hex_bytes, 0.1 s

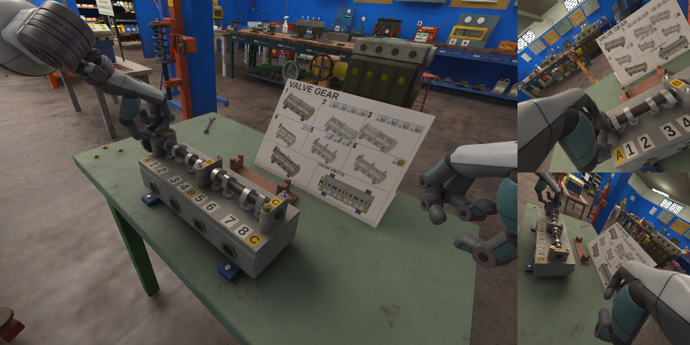R 262 227 204, -1 100 -1, -10 0 100, 10, tips 24 37 133, 26 80 135, 9 54 92. L -253 287 543, 0 100 0, -59 0 -81, 0, tips 25 -44 133, 28 -72 136, 9 -54 85. Base. Camera 448, 4 58 82, 100 -6 0

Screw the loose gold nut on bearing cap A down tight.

800800800800800800EB38008008008008008008008008008027FB8057F17EC8FCFFF800800800800800800800800800800800800
